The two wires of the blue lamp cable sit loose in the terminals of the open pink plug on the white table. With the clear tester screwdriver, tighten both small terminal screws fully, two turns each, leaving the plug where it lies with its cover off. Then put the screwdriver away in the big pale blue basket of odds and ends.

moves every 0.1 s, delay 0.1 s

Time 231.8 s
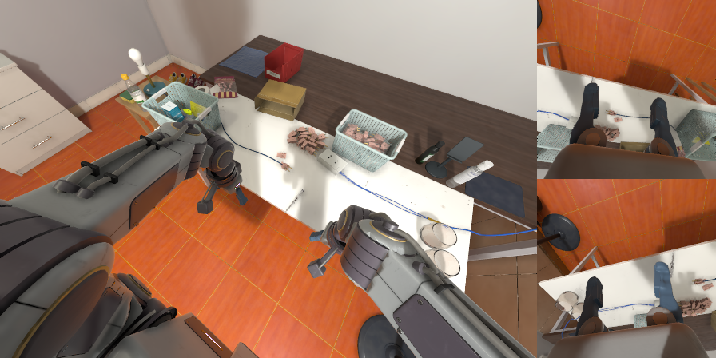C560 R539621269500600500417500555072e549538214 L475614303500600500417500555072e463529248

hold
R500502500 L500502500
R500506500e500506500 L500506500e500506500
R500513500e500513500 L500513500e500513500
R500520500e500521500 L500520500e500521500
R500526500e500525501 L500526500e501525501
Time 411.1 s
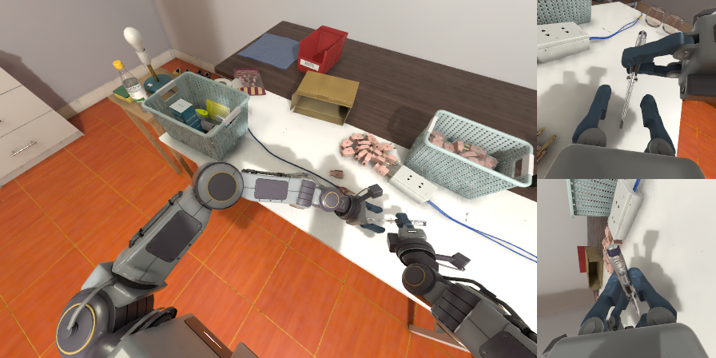C560 R591619286533545583525581447006e563542208 L580624286590538480479500402042e476576290

hold
hold
hold
R500501499498503502500 L496499501
R501503497497506505500 L492499502
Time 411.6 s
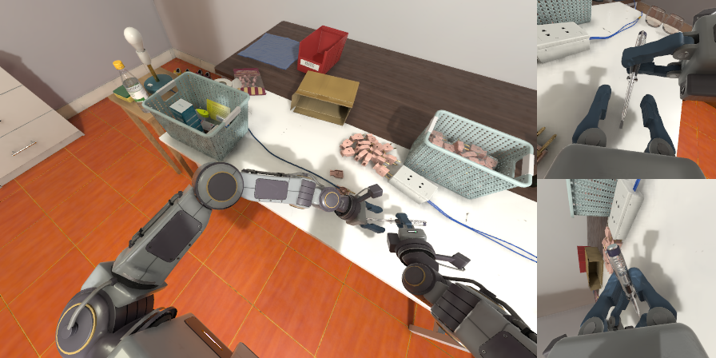C560 R591619286533545583525581446006e563542208 L580624286590538480479500402042e476576290

R501505496494510509500 L484497504
R500506495492513511500 L477497505
R499506496491515513500 L473496508500501500500
R499507496491516513500 L473498512500502501500
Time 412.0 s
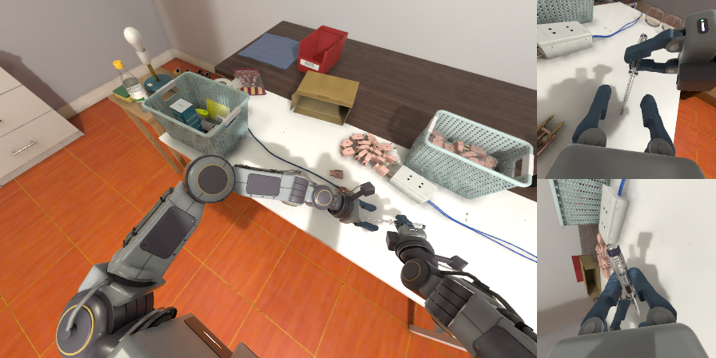C560 R591621285537554575510579439006e561541209 L574623287590538481479500402042e472574292

R498508497490517514500 L479502519501504502500
R497508498490517514500 L485505526501506503500
R496508500490517514500 L491509532501507504500
R495508501490516513500 L493510535501508504500
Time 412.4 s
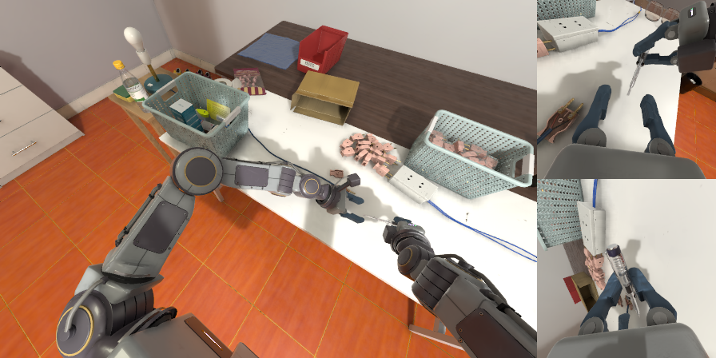C560 R591623284540568561484571431006e557540211 L567624294589540476474500403042e466573295

R493508502490516513500 L494511536501509504500
R492508502491516513500 L495511536501509504500
R491507503491516514500 L495512534501508504500
R491508504491516514500 L496513530501506503500
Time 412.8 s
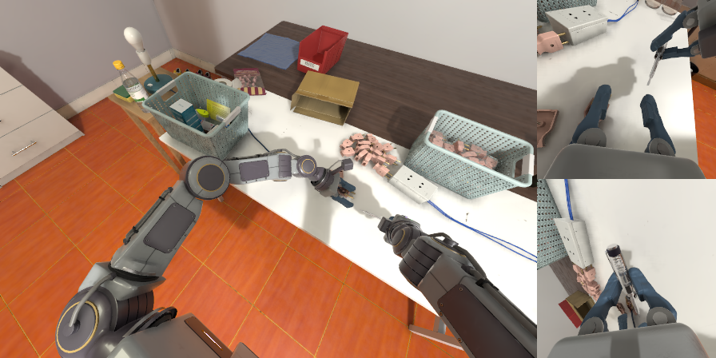C560 R588626285539581545460558429006e555542215 L565628307583545468464500407042e467580296

R491507504490516514500 L497514524501504502500
R490508505490515514500 L499513518
R489507505491515514500 L500511512
R488507505491516513500 L500508507
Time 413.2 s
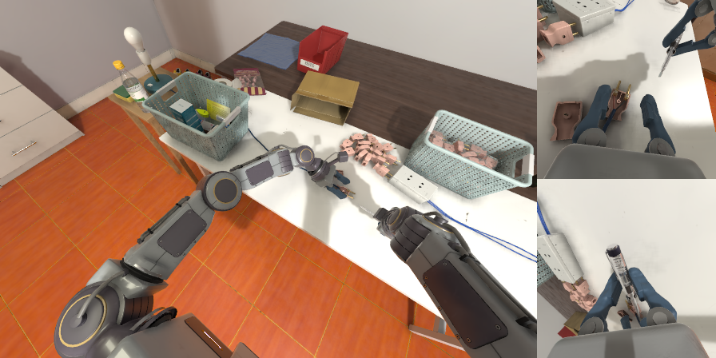C560 R585629286531591528438542433006e554546220 L564632315581547464459500409042e472592294

R487506505491516513500
R487506505490516513500
R487505505490516514500 L500500501
R488505505491516514500
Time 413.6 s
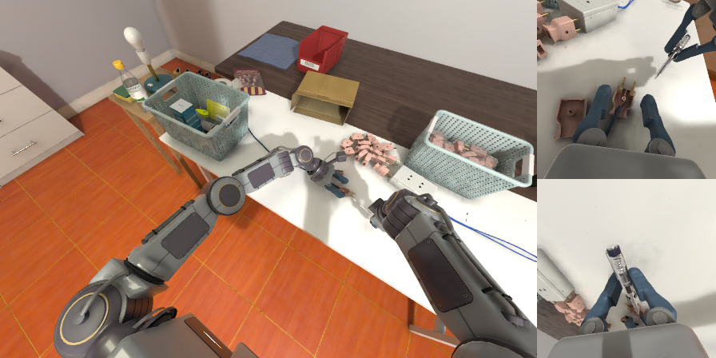C560 R581631288520597513421524443006e553552225 L564634316581547464460500409042e474595292

R487504505491516514500
R487504504491516514500
R486503503491516514500
R486502503491516514500
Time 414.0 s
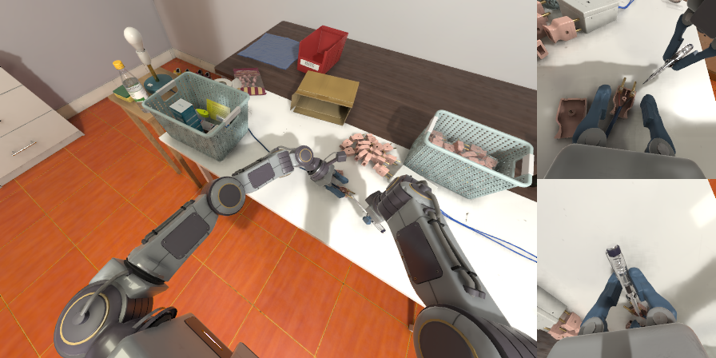C560 R576632290504600500409504458006e553560231 L564634316581547464460500408042e474595292

R487501502491516514500
R487500501491515513500
R489500500492513511500
R491499499494510509500
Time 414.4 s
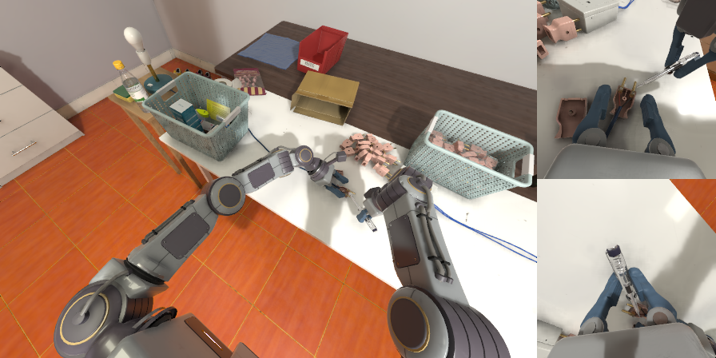C560 R572633290487599490404485477006e552570235 L564634316581547464460500408042e474595292

R495499499496506506500
hold
hold
hold
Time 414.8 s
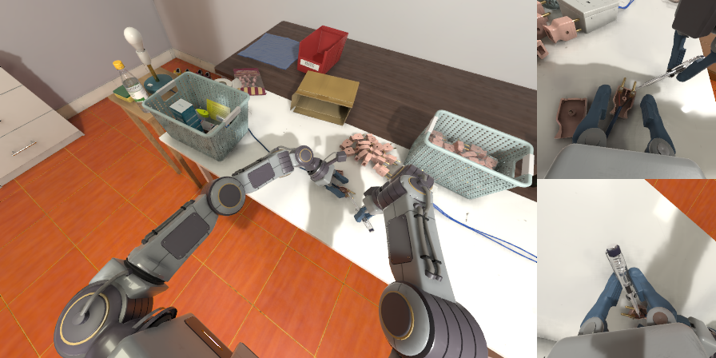C560 R570632290480597486404478485006e552575236 L564634316581547464460500409042e474595292

hold
R500501500 L500501500500500500497
R499503500501502500500 L501502500
R498504500501503500500 L501504500
R498504500501503500500 L501506499
R498503500 L501507499
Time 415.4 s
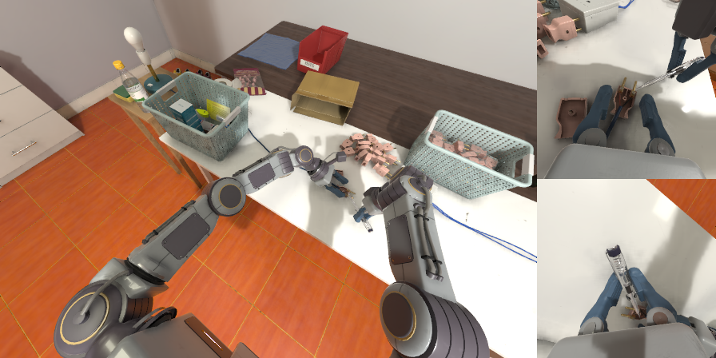C560 R569633290479597488404478486006e552575236 L564634316581547464460500409039e474596292

R499503501 L501507500
L501505500
R500501500 L501504500
hold
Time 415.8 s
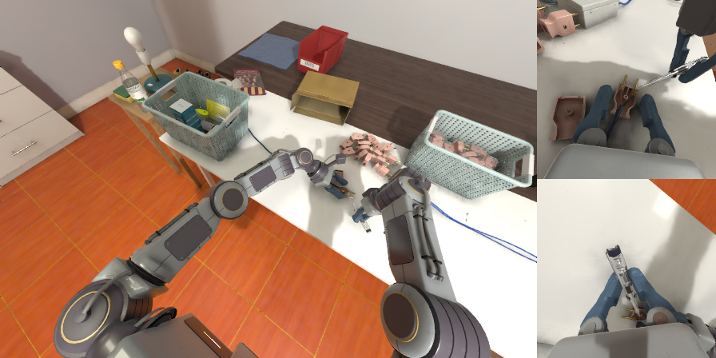C560 R569634290479597488403478487006e552575236 L565636316581547464460500409039e475598291

hold
hold
L500501500500500500494
hold
hold
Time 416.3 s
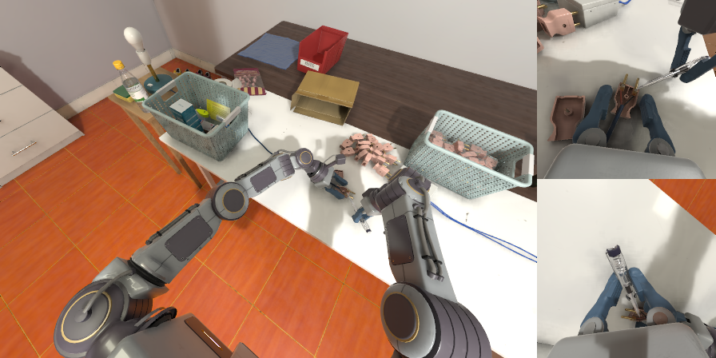C560 R569634290479597488403478487006e552575236 L565637316581547464460500409039e476599290

hold
L500501499500500500496
hold
hold
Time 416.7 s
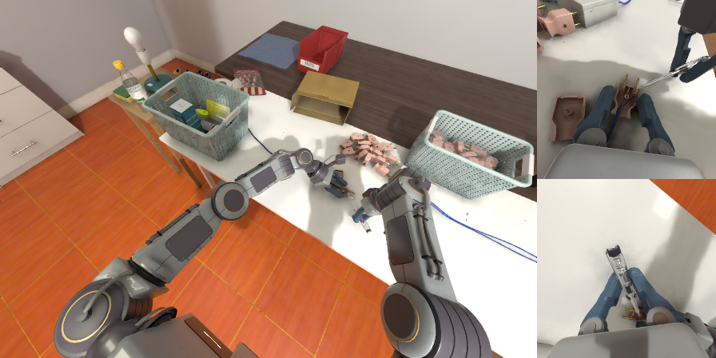C560 R569634290479597488403478487006e552575236 L565637316581547464460500409031e476599290

hold
L500501500500500500490
L500501500500500500490
L500501500500500500490
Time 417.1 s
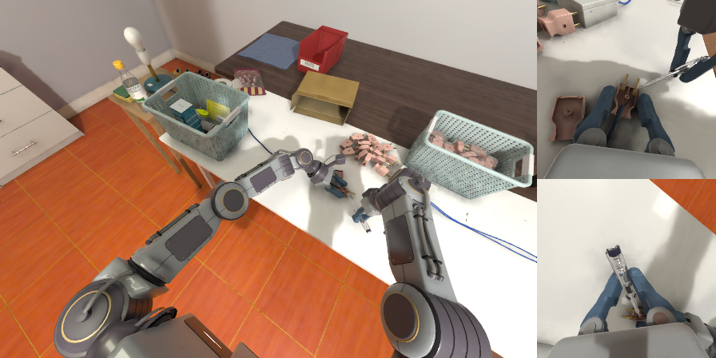C560 R569634290479597488403478487006e552575236 L565637316581547464459500409030e475599290

hold
hold
hold
R501501500501499499500
R501502500501498498500
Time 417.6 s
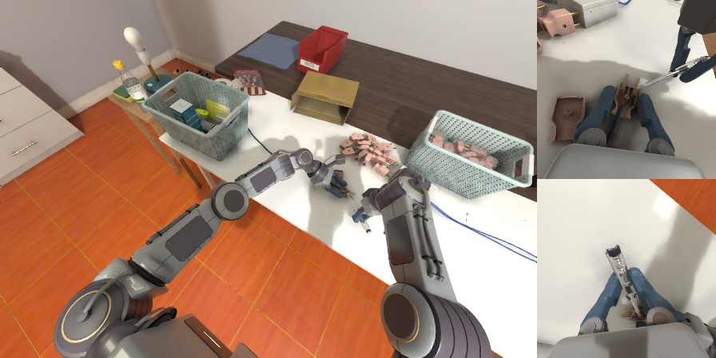C560 R569634290479597488403478487006e552575236 L565637316581546464459500409030e476599290

R501502500501498498500e497499500
R501502500501498498500e498500501
hold
hold
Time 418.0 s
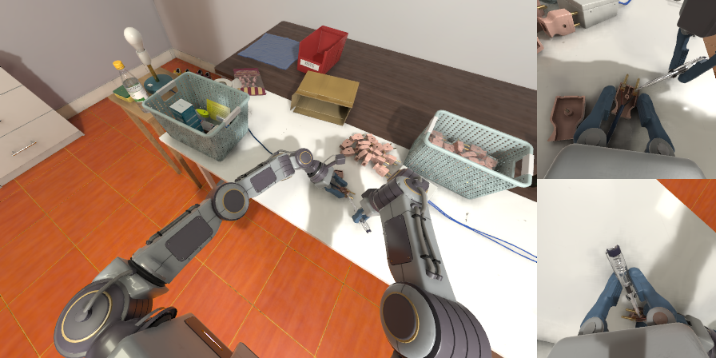C560 R569635290482598489403480485006e552574236 L565637316581546464459500409030e476599290

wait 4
R500501500
hold
R499502500
R499502500
hold
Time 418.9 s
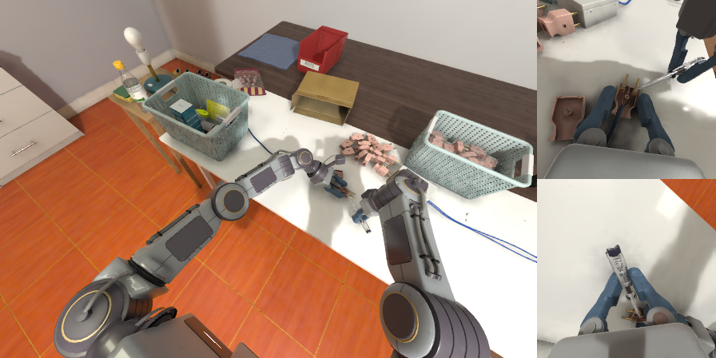C560 R569636290482598489403481484006e552574236 L565637316581547464459500409030e476599290

hold
R500501500
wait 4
R500500499
hold
hold
R499501499
hold
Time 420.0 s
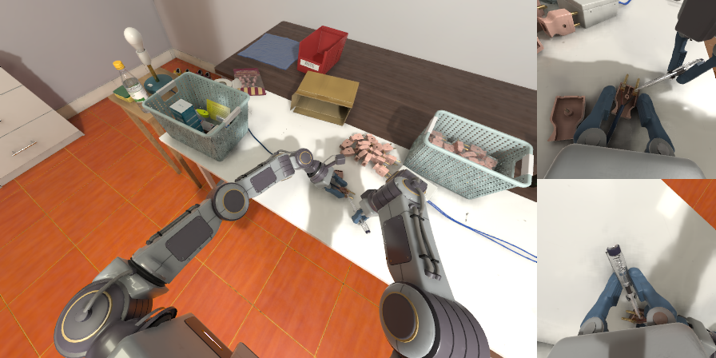C560 R569636290482598489403481484006e552575236 L565637316581547464459500409030e476599290

hold
R500501500
hold
hold
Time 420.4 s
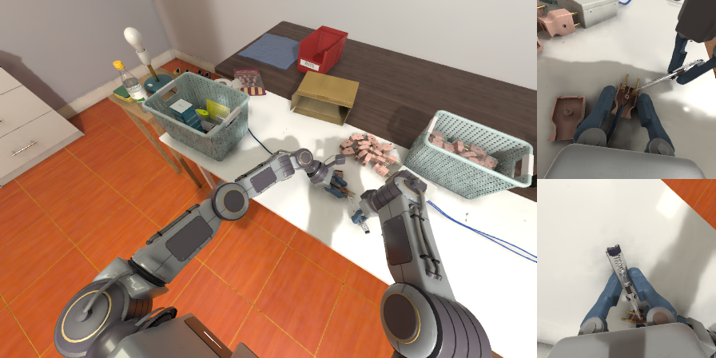C560 R569636290482598489403481485006e552574236 L565637316581547464459500409030e476599290

hold
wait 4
R499500499
hold
hold
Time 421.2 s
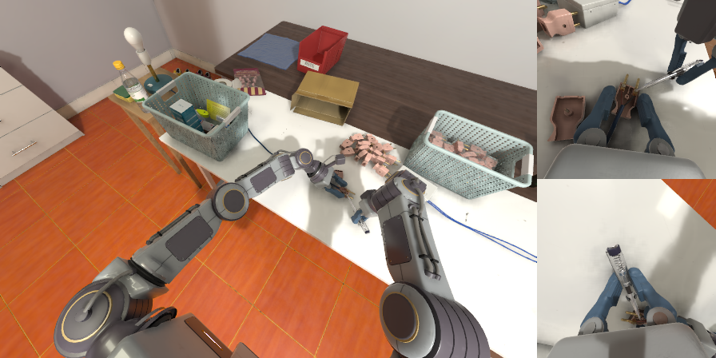C560 R569636290482598489403481485006e552575236 L565637316581546464459500409030e476599290

R500500500
hold
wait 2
R498501500500502500500
R496501500500505500500
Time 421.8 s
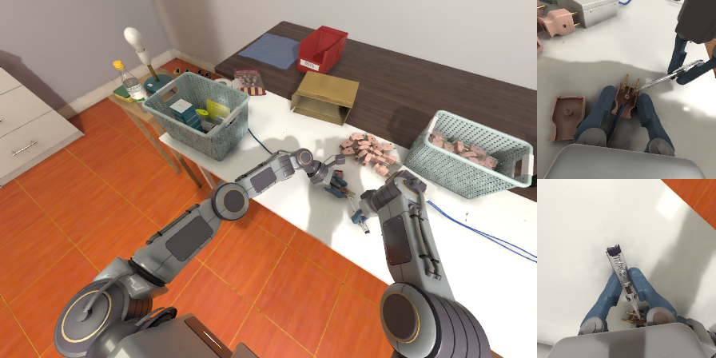C560 R569636290482598489403481485006e552574236 L565637316581546464459500409030e476599290

R493500499500509500500
R490500499500512500500
R489500499500514500500
R489500500500514500500
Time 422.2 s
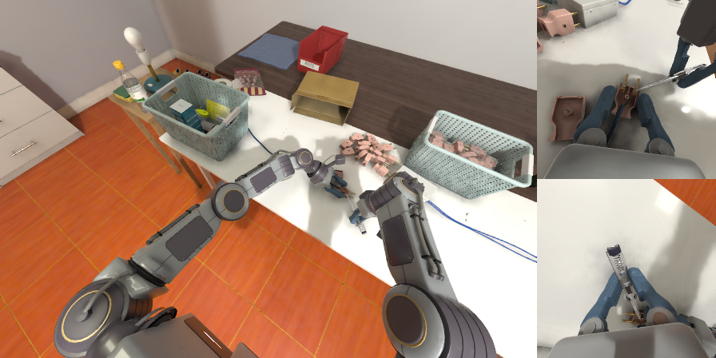C560 R567637290481598491402481493005e552573235 L565637316581546464459500409030e476599290

R489500500500514500500
R488500501500514500500
R490500501500513500500
R492500501500510500500
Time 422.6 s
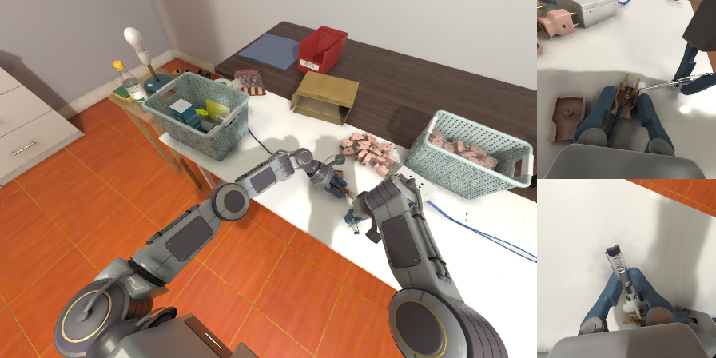C560 R563637290481598494402481510005e553570235 L564637316581546464459500409030e476599290

hold
hold
R499500500
hold
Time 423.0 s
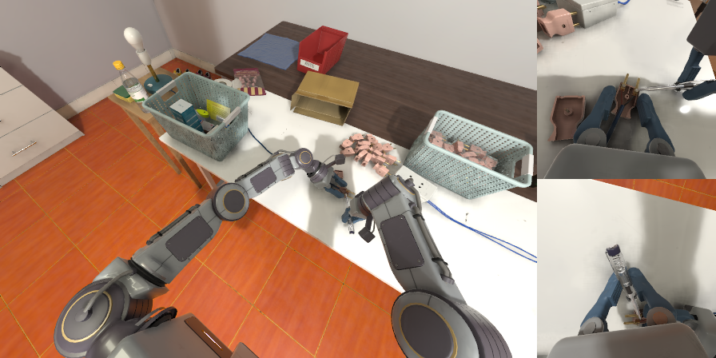C560 R562637290480598496403481518005e553570234 L564637316581547464459500409030e476599290

hold
R497500501500503500500
R495500501500507500500
R491500502500511500500
R490500503500514500500
R488500504500516501500
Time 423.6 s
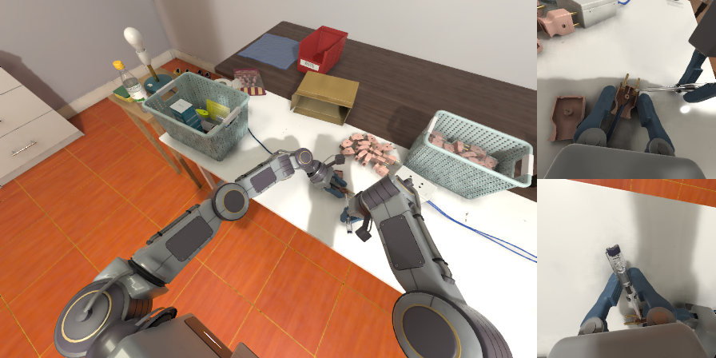C560 R560637290480598497405482524005e553570234 L564637316581546464459500409030e476599290

R488501504500516501500
R488501505500516501500
R488501506500516500500e499505502
R489500506500517500500e498505502
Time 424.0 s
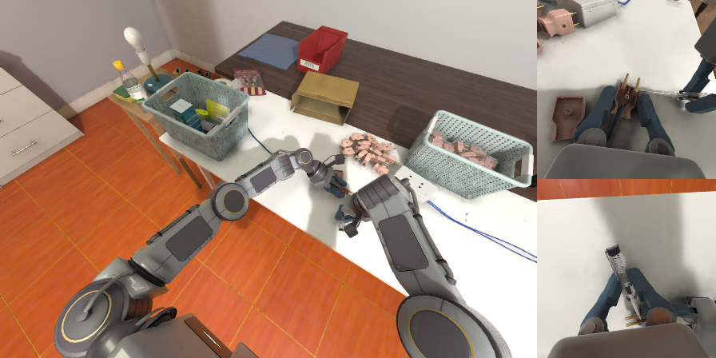C560 R556637292480598501411481541005e554570234 L564637316581547464459500409030e476599290

R489500507500516500500
R491500506500514501500
R493500505500511501500
hold
